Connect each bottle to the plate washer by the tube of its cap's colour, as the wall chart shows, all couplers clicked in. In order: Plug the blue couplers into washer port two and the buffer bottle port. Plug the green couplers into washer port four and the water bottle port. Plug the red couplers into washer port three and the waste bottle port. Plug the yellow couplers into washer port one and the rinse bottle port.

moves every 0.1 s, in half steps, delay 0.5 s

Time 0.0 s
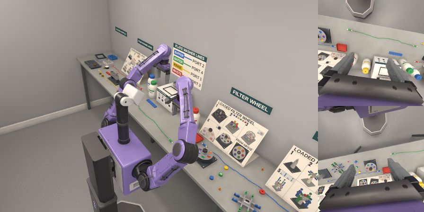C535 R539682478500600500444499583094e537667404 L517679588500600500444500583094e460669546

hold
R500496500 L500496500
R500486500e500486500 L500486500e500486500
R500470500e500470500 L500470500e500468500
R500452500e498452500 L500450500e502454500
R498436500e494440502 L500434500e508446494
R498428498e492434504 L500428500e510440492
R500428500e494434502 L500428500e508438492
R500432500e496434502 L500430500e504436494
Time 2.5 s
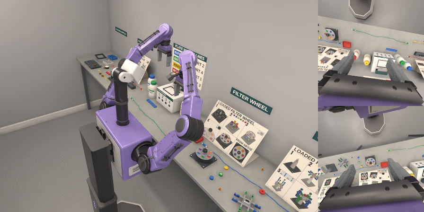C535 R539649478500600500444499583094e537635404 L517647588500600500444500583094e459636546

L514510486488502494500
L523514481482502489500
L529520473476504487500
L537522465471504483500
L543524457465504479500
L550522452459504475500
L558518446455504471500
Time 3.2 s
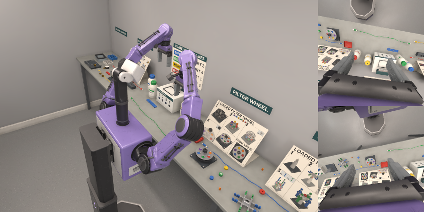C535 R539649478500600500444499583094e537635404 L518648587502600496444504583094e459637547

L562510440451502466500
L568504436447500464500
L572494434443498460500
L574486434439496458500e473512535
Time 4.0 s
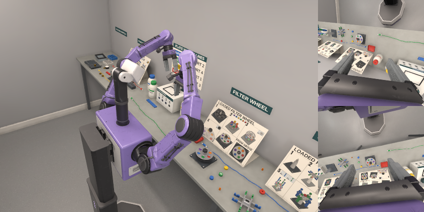C535 R539649478500600500444499583094e537635404 L532653573524588460453547575094e456638552

L569452482437472456500e458526547
L564452494439468458500e454530549
L560452506441462460500e452534549
L553456518443458464500e450536548
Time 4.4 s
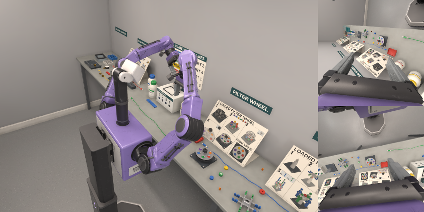C535 R539649478500600500444499583094e537635404 L544651563542564436465577553094e452640557

L545464527445452470500e448540546
L535472535449448476500e447542544
L527484541455446483500e445546542
L515496544458444491500e443548540
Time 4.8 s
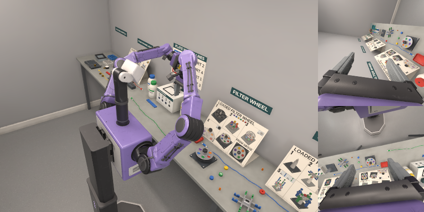C535 R540649478500600500444499583094e537635404 L555644559562528427481596520094e446644564

L505510546464444499500e443550538
L493524546468444507500e443552534
L483538543472446513500
L473552543475446521500
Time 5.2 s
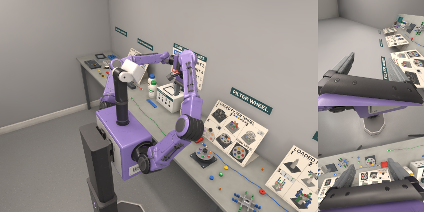C535 R540649478500600500444499583094e537635404 L563637563582493443499599485094e437651573

L468566547479446529500e453546521
L466580555483446539500e462536515
L464598561484448548500e474530511
L460612561484450558500e482522507
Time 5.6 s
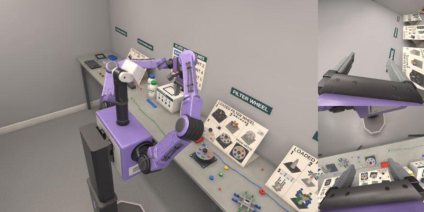C535 R539649478500600500444499583094e537635404 L564639570595483472507594467094e428659579

L452624553484456564500e488518506
L443630540484462570500e492514506
L431632524484470572500e492514506
L422630508484476574500e494512504
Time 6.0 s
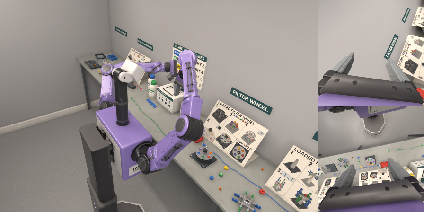C535 R539649478500600500444499583094e537635404 L560647577600493498505591459094e423664581

L414624493482484573500e496510504
L409616481482490573500e498506502
L407606473482496573500e502502502
L409596465482502573500e508498500
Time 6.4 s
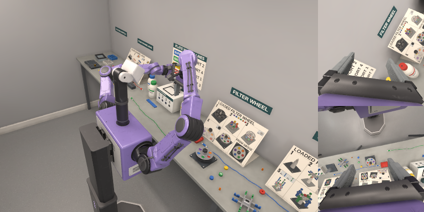C535 R539649478500600500444499583094e537635404 L552667586593529523485586450094e419669583

L411582459480508571500e514494500
L415570455478510567500e516490499
L419556453478514561500e518488499
L426544452478514557500e518488499
